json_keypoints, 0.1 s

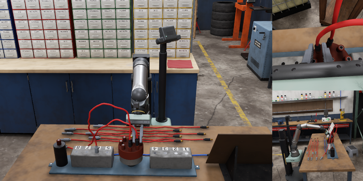R 707 -5 172, 73 -2 -68, -1 -100 2, 21. Base. Camera 1818 38 917, -91 -4 -41, -3 100 -2
{"arm": {"points": [619.1, -2.2, 253.4, 707.1, 15.4, 171.2, 706.7, -25.2, 172.1]}, "base": [0.0, 0.0, 0.000]}

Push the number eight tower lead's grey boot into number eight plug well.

{"arm": {"points": [615.0, -2.1, 257.3, 703.1, 19.5, 175.1, 702.6, -29.1, 176.2]}, "base": [-0.1, 0.1, 0.000]}
